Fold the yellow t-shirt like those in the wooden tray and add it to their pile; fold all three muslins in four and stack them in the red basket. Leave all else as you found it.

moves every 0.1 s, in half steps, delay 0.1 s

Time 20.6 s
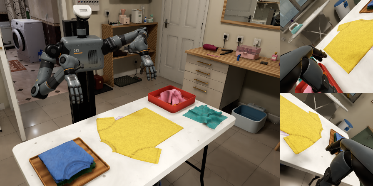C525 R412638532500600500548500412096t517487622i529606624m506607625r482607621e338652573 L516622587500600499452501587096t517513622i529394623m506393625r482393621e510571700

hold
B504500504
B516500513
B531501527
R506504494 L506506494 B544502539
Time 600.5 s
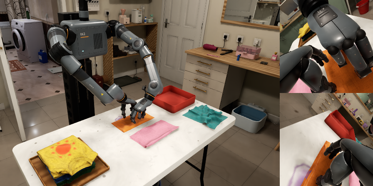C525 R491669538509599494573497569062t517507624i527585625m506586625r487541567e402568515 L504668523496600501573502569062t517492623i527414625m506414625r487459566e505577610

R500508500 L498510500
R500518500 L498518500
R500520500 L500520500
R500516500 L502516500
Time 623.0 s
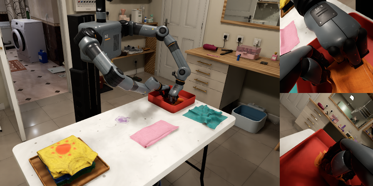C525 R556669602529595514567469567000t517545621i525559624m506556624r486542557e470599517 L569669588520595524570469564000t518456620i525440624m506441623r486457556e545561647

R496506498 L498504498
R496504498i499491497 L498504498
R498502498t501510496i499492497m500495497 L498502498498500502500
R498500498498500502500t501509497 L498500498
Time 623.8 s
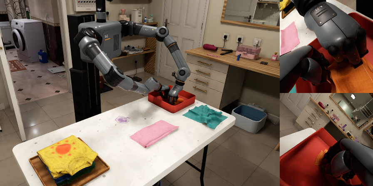C525 R555670601528595512568471568000t517544621i525559624m506556623r487542559e470598517 L568670587519596522570471565000t518456620i525440624m506441623r486457556e545562648

R498498498498500504500t499489502i500505501m500506501r500500505e514482496 L498500500498500502500t499512503i500498500m500497501r500501507
Rt500494501e514482498 L498500500498500502500t499514503i500496500m500496501r500500507
R500498500498502502500t500496500i500503500m500503500 L498500500498500502500t499511502i500495501m500495501r500500506
R498498500498500502500t500499500 L500498500498500502500
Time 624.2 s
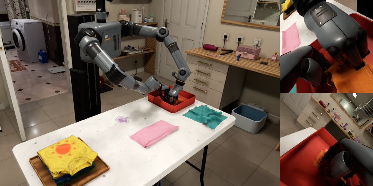C525 R555669601526596511568473568015t517531624i525562625m506562625r487541566e472595517 L568670587517596521571473565011t517466623i525439624m506438624r487459563e545563648

R498498498498500502500t500497500i500503500m500503500 L498498500498500502500t500504500i500497500m500497500
R498498496498500502500 L498498498498500504500t500502500i500498500
R496498496496500504500 L496500496496500504500
R494498494494502506500 L494498494494500506500
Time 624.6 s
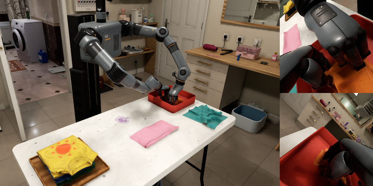C525 R554669601525596510569475568021t517528624i525565625m506565625r487541567e474593516 L568670587515597519571476566021t517472623i525435624m506434624r487459567e545564649

R492500492494502506500 L490498492494500506500
R488498490494500506500 L490498492494498506500
R488498490494500506500 L488498490494498506500
R488498490494500506500 L490498490494500506500
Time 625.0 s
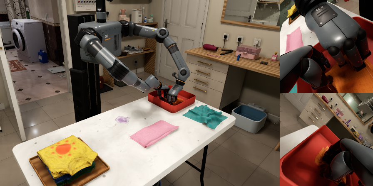C525 R552669599521598505570481569023t517527624i525566625m506566625r487541567e476588515 L566669585511598515572482567022t517473624i525434625m506434624r487459567e545565650

R492498492494502506500 L492498492496500506500
R494496494494502508500 L494496494496500506500
R498488498496500506500 L496490498494500504500
R500482500496500504500i500501500m500501500 L500482500494500504500t500501500i500499500m500499500
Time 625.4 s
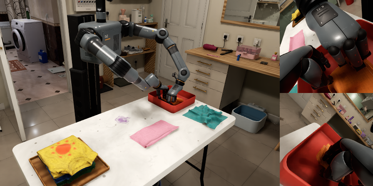C525 R550668597516599501572487569023t517527624i525566625m506566625r487541567e479583515 L564669583507599512573487568022t517473624i525434625m506434624r487459567e544567651

R500472500496500504500 L500470502496500504500
R500462500496500506500t500499500 L500462500496500506500
R500456500494502506500 L500456500496500506500
R500456500494502504500t500498500i500501500m500501500 L500456500496500504500t500501500i500499500m500499500
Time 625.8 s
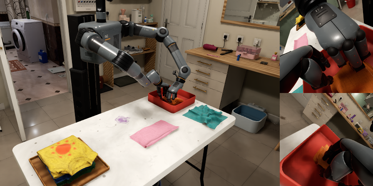C525 R550663597513599499572492569023t517527624i525567625m506567625r487541567e482575515 L564663583503600508573492568024t516473624i525433625m506433624r487459567e545564654

R500454500496500504500 L500454500496500504500
R498452498496500504500t500498500i500502500m500502500e514436506 L498452498498500504500t500502500i500498500m500498500
R494450496496500504500 L496448496498500504500
R494446494496500504500t500498500i500502500m500502500 L492448494496500504500t500502500i500498500m500498500
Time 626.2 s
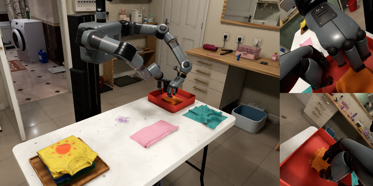C525 R550653597510599495573496569026t517525624i525568625m506568625r487541567e485562516 L564653583501600505573496568026t516474624i525432625m506432624r487459567e545559657

R492442492498500504500 L490444492496500504500
R492444492498500504500 L490444492498500504500
R494466494 L494464496
R498488498
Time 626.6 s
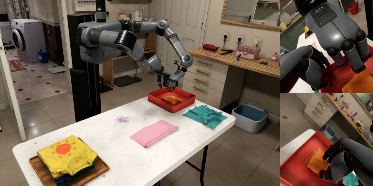C525 R548641595508599493573499569030t517524624i526570625m506570625r487541567e485549515 L562641581498600503573500568029t516476623i526430625m506430624r487459567e545552660

hold
hold
hold
hold
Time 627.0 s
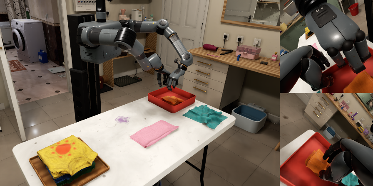C525 R548640595507599493573500569030t517524624i526570625m506570625r487541567e485547515 L561640581498600503573500568029t516476623i526430625m506430624r487459567e545552660

R512518510498500500500t500504500i500498500m500499500 L512518510498498502500t501497500i500501500m500501500
R524538520498500502500t501508499i500496499m500496499r500500499 L526538520494498504500t501492499i500504499m500503499r500500498
R528546524498500504500t500502500i500498500m500498500r500499500 L532546524494500506500t500496500i500504500m500504500r500500499
R528544524498502502500t501506499i500496499m500497499r500500499e523524538 L530544524494500506500t500495499m500502499
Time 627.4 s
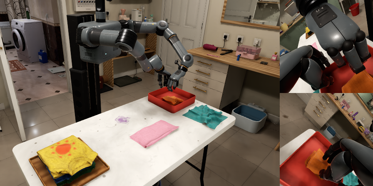C525 R550643597507599492573501569025t517527624i525568625m506569625r487541566e487550519 L564644583496600501573502569026t517473623i525431625m506431624r487459567e545555661

R522542520498502502500t500500501i500499500m500499500r500500501e521526536 L522542518494500506500t500501501i500500501m500501501r500500501
R516540516t500501500 L516540516496500506500t500501500i500501500
R514538512498500500500t500508498i500496499m500495499r500500499 L514538514496500504500t501494499i500504499m500504500r500500499
R514538512t500501500i500497500m500497500r500499500 L514538512496500504500t500499500i500503500m500502500r500501500
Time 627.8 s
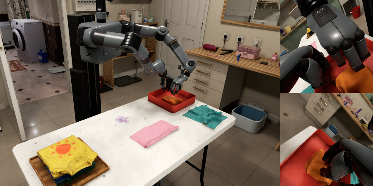C525 R555653601504599490573503568020t517529624i525566624m506566624r487540567e492556527 L569653587491600497572509568021t517471623i525434625m506433625r487459567e545564660

R512538512t500506499i500498500r500500499 L514538512496500504500t500497499i500502499m500502499
R510536510500500500500t500497501i500501501m500500501r500500501 L510536510496500504500t500491498i500505499m500505498r500500498
R508532506498500502500t500502500i500499500m500499500 L508532506496498504500t500499500i500501500m500501500r500499500
R504528504t500496500i500500501m500499500 L506528504496498502500t501494498i500504499m500503499r500499498
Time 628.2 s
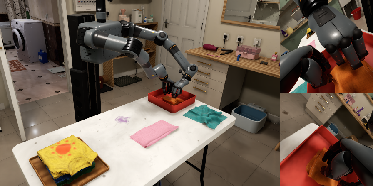C525 R558661604504599490573504568013t517534623i525563624m506563624r487540566e493563532 L571661590487599494572513568012t517466622i525438624m506437624r487460566e543573657

R502524502t500497500 L502526502t500507502i500497501m500498501r500500502
R500520500 L500522502i500498501
R500518500 L498518500t499506502
R498518500i500500499m500501500 L500516500500500500500
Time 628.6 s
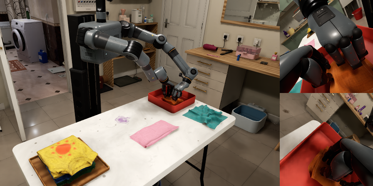C525 R559666604503599489573506568016t517531623i525563625m506563624r487540567e494567534 L572667590486599492571516568013t517467623i525438624m506437624r487460566e542578655

R498516500 L500516500
R498514500 L498514500
R500510498 L498510498
R500506498t500505499i500497499m500497499r500500499 L498508498
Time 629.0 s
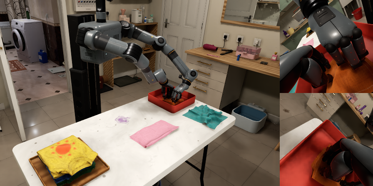C525 R558670604503599489573506568017t517530623i525563624m506563624r487540567e493570535 L572670590486599492571516568016t517469624i525437625m506437624r487460567e541581654

Rt501511497i500494499m500495498r500500497
Rt501515495i499492498m500493497
Rt501511497r500500497
Rt500503500i500498500m500498500r500500497
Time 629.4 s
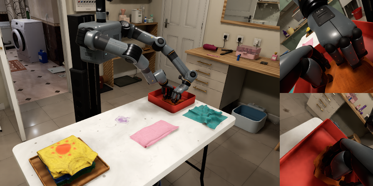C525 R558671604503599489573505568003t518539621i525558623m506559622r487540564e493571535 L572671590486599492571516568016t517469624i525437625m506437624r487460567e541582653

Rt500497502i500501501m500501502r500500497
Rt500495502i500502501r500500497
R500500498r500500497
Rt499496502r500501498 L502500498
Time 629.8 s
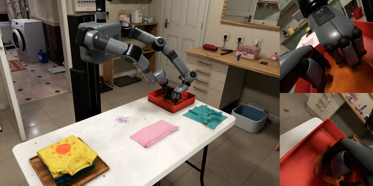C525 R558671604503599489573505568000t518541621i524557623m506558623r487540561e493571535 L572671590486599492571516568016t517469624i525437625m506437624r487460567e541582653

Rt499497501r500501500
Rt500497501i500501501m500501501r500501502
Rr500500503
R500500500r500499503
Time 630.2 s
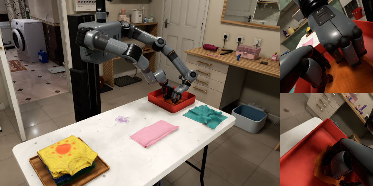C525 R558671604503599489573505568006t517537623i525558624m506558624r487541560e493571535 L572671589486599492571516568016t517469624i525437625m506437624r487460567e541582652

Rr500499503
hold
Rt499499500 Lt500501500
R498504500502500498500t499497501i500502500m500502500r500500502 L498504500
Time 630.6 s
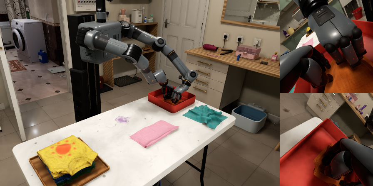C525 R558671604503599489573505568007t517536623i525559625m506559624r487540564e493571535 L572671590486599492571516568016t517469624i525437625m506437624r487460567e541582653

Rt499495501i500504500m500504500r500500503 L498504500502500498500
R498504498i500505500 L498504498
R498504498502498498500t500494500i501507500m500505500 L500502498502500498500t500502500i500497500m500498501
Ri501507501 L498502498502502498500
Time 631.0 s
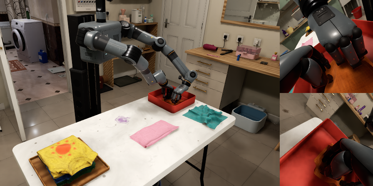C525 R558671604504599490573504568013t516532624i525561624m506562624r487540566e492572534 L572672589487599492571514569017t517470624i525437625m506437624r487460567e541582652

R498502498t500495500i501508501m500505501 L498500498t500504500i500495500m500496500
R498502498i501508501m500505501 L496500498502500498500t500505500i500496500
R498502498t500496500i501509500m500506500 L496500498t500506500i501494500m500496500
R496502496500500498500i501508501m500505500 L498502496502500498500t500506500
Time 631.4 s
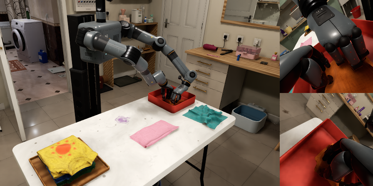C525 R558671603505599491573503569024t516527624i525566624m506567625r487540567e492573532 L571672589489599494572512568023t517473623i525433625m506433624r487460567e541581653

R496502496t500496500i501508501m500506500 L496500496t500507500i501494500m500496500
R496502496502500500500m500503500 L496500496502500498500t500506500i500497500
R496504496502500500500t500496500i501507500m500502500 L498502496t500507500i500498500m500496500
R496504498 L496502496502500498500
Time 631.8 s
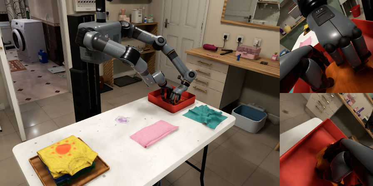C525 R557671602506599491573502569034t516523624i526574625m506573625r487540567e491574530 L570672588490599495572510568035t517479623i526427625m506429625r487460567e541580653

R494504496t500496500i501506500m500502500 L494500496t500506500i500498500m500496500
R494502496500500500500 L496500496502500498500
R496502496t500496500i500505500m500503500 L498500496t500505500i500496500m500496500
R496502496500500498500 L496500496502500498500m500498500
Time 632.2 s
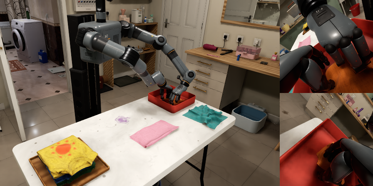C525 R556671602507599492573501569042t516519624i526579624m506575625r487540567e490575528 L570672587491600497572508569043t517485623i526426625m506425625r487460567e542579653

R496502498t501496500i500505500m500504500 L496500498t500505500i500496500m500497500
R496502498i500503500 L496500498502500498500
R496502498502500500500t500496500i500504500m500505499 Li500497500m500496500
R496502498m500502499 L498500498502500498500t500501500
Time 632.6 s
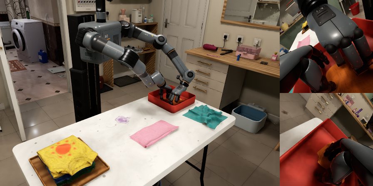C525 R556672601508599492573500568050t517515624i527583624m506580625r487540567e489576527 L569672587493600498572506569051t517489623i526421625m506422625r487460567e542578653

R498500498m500501500 L498498498t500499500i500498500
R498496498t500499500i500501500 L498494498t500498500
R498490498t500499500e504488498 L498490498i500499500m500499500
R500484500500500498500i500498500e504482496 L498484498500500498500
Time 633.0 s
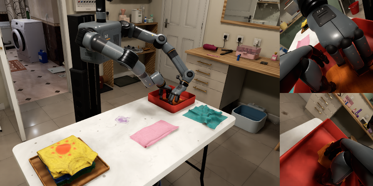C525 R555671601508599493573499568055t517513624i527585624m506582624r487540567e488576526 L569671587494600499572505569054t517489623i527419625m506419625r487460567e542577653

R500478500i500497500e502482494 L498478498502500498500i500499500e508474504
R498476498 L498474500e506472506
R496472498t500499500m500501500 L496472498t500501500i500499500m500499500e506472504
R496468496 L496470496500500498500e506474508
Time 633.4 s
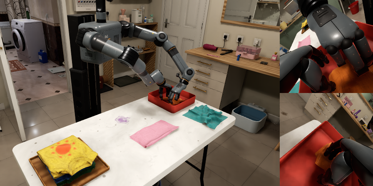C525 R555667600509599493573498568054t517512624i527583624m506582625r487540567e489573524 L568667586495600500573504569054t517488623i527418625m506418625r487460567e544572655

R496462494 L496464496502500498500i500499500
R494458494 L492458494
R490454492t500499500i500501500 L490452492
R488454490 L488454490
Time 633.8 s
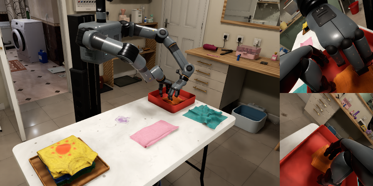C525 R554659599509599493573498569055t517511624i527582624m506583625r487540567e488566522 L567659585496600501573502569055t517489623i527418625m506417625r487460567e545566657

R490456488t500499500m500501500 L490454488500500500500t500501500i500499500m500499500
R488460488 L488458488
R488460486t500498500i500501500m500502500 L488460486t500502500i500498500m500498500
R488460484 L486462482i500499500
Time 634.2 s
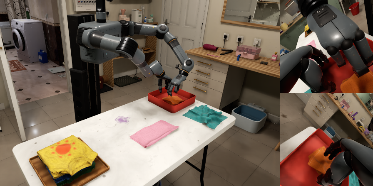C525 R551650597509599494573498569056t516511624i527583624m506583625r487540567e487558518 L565650583496600501573502569056t517490623i527417625m506417625r487460567e545559659

R484462480i500502500 L484462480i500499500
R482462478m500501500e484454482 L484462478i500499500m500499500
R486470482 L486470482
hold
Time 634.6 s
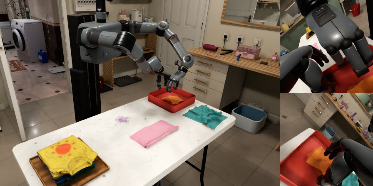C525 R548641593509599493573498569059t516509624i527585624m506585625r487540567e484550513 L562642579496600501573502569059t517491623i527416625m506415625r487460567e545554659

hold
hold
hold
hold
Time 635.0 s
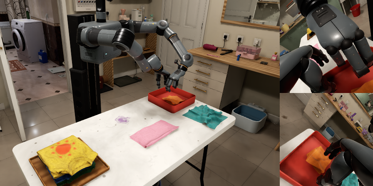C525 R548640592509599493573498569060t516509624i527585624m506585624r487540567e483548513 L561640578496600501573502569060t517491623i527415625m506415625r487460567e545553658

B500500499
B500500492
B500500479
L500500498 B500500463
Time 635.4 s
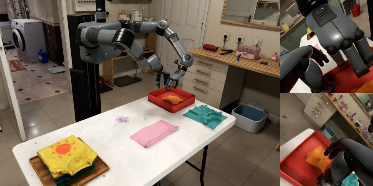C525 R547640591509599493573498568060t516509624i527585624m506585624r487540567e482548512 L561640577496600501573502568060t517491623i527415625m506415625r487460567e545553658

R498500496 B500500450
R498498494 L496498494502502498500 B501500439
B501500432
B500500427
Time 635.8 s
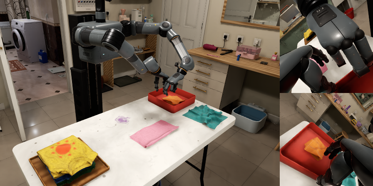C525 R543640575508599492582498558060t516509624i527585624m506585624r487540567e468547506 L554640559496600502582502558060t517491623i527415625m506415625r487460567e550553641

R498500500 L500500500 B500500426
B501500428
B501500432
B501500440
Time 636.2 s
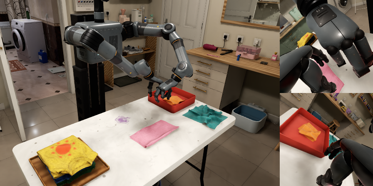C525 R531640551506599491592498539060t516509624i527585624m506585624r487540567e443547500 L539640533497600503592501538060t517491623i527415625m506415625r487460567e552553614

B501500451
B501500465
R502500504 L502500504 B501500479
R504500504
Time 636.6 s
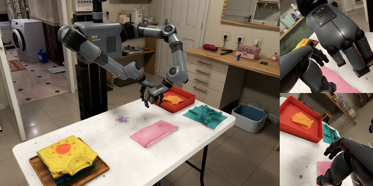C525 R520640536504599490597498524060t516509624i527585624m506585624r487540567e425547499 L525640517498600503597501523060t517491623i527415625m506415625r487460567e551553595

L504500504
L504500502500498502500
hold
L498498500500500500500
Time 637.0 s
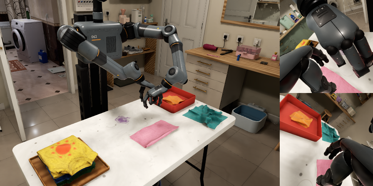C525 R520640535504599490597498523060t516509624i527585624m506585624r487540567e424548499 L524640516497600503597502523060t517491623i527415625m506415625r487460567e551553594

hold
hold
hold
R502512480500490500500t500499500 L508512480500490500500t500501500
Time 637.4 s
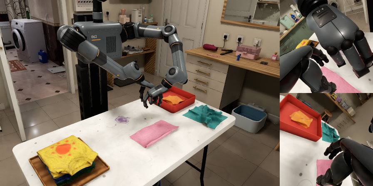C525 R520640535504599490597498523060t516509624i527585624m506585624r487540567e424548499 L524640517497600503597502523060t517491623i527415625m506415625r487460567e551553594

R505524458500478500500 L517524460500478500500
R507530448502474498500 L521532454500474500500
R507530450502474498500 L521530456500474500500
R505530454500474500500 L519528460498474500500
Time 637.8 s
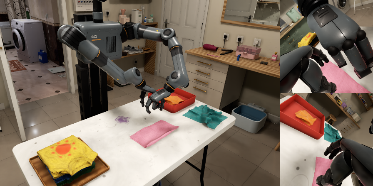C525 R521645527506599491593498537060t516508624i527585624m506585624r487540567e426546500 L528645509497600503593502537060t517492623i527415625m506415625r487460567e549557591

R505528458500476500500i500501500m500501500 L517528464498474500500t500501500i500499500m500499500
R505526460500476498500 L515528466498474500500
R503526462500476498500 L513528466500476500500
R503528462500480500500 L512528468500480498500
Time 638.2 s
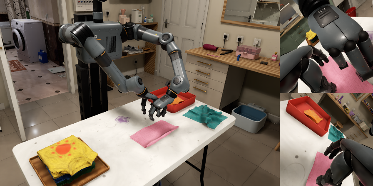C525 R522651518508599493584497554061t516508624i527586624m506586624r487540567e434542505 L531651501496600502584503554061t517492623i527415625m506414625r487460567e547563587

R503528464500486502500 L512528470500486498500
R503526466500488502500 L510528470498488498500
R504526470500488500500e514534506 L508528474498488498500
R504526476498488500500e506540500 L506526480500488500500
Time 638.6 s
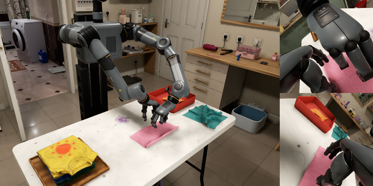C525 R523657511508599494577497564061t516508624i527586624m506586624r487540567e441546509 L534657494496600502578502563062t517492623i527414625m506414625r487460567e542570583

R500526484498488502500e502542498 L506526486500488500500
R500524492e500534498 L502524492
R500524500 L500524498
R500522502 L500522500
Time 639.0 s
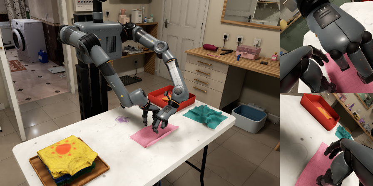C525 R523662508508599494573499569061t516508624i527586624m506586624r487540567e441554509 L535662492496600501573502568062t517492623i527414625m506414625r487460567e539576581

R500522500 L500522502
R500522500e492530496 L500522500
R500520500e488526496 L500518500
R498512498e494514498 L500510500
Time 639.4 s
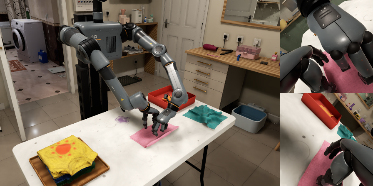C525 R523667508508599493573499568061t516508624i527586624m506586624r487540567e441560509 L535667492496600501573502568062t517492623i527414625m506414625r487460567e536580580

Re500504500 L498504500
R500500502
hold
hold
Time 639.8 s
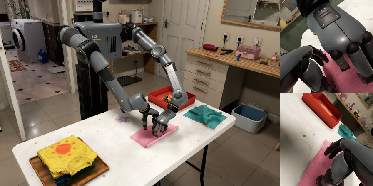C525 R523668508508599493573499568061t516508624i527586624m506586624r487540567e441562509 L534668492496600501573502568062t517492623i527414625m506414625r487460567e535582580

hold
R500508500 L500508500
R500516500502500500500 L500516500
R500520500e500528502 L500520500
R500516500502500502500e498524502 L500518500502498498500
